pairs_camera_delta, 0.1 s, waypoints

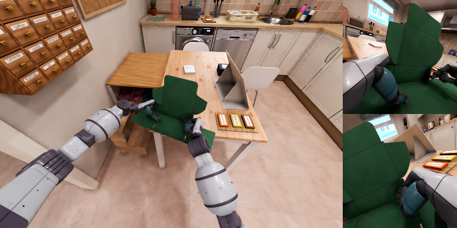R 96 51 817, -51 -12 85, 76 -52 39, 0, tips 30 55 100, 26 60 154, 9 54 93. L -67 -3 884, 76 59 27, -48 79 -38, 72, tips 23 -12 153, 30 -104 155, 5 -104 154. Base. Head 4 48. Camera 1425, 0 -67 -74

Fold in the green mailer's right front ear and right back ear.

R: position x=+13 y=+19 z=-17 rotation rx=+0.0 ry=-3.7 rz=-4.1 thumb thumb_x=+0 thumb_y=+1 thumb_z=+0 index index_x=+0 index_y=+0 index_z=+0 middle middle_x=+0 middle_y=+0 middle_z=+0 | L: position x=+0 y=+6 z=+7 rotation rx=+1.5 ry=+0.1 rz=-0.1 grip=+2 thumb thumb_x=-17 thumb_y=+3 thumb_z=-3 index index_x=+0 index_y=+0 index_z=+0 middle middle_x=+0 middle_y=+0 middle_z=+0 | base forward=+1 left=+0 turn_left=+0.0 | head pan=+0.1 tilt=+0.0
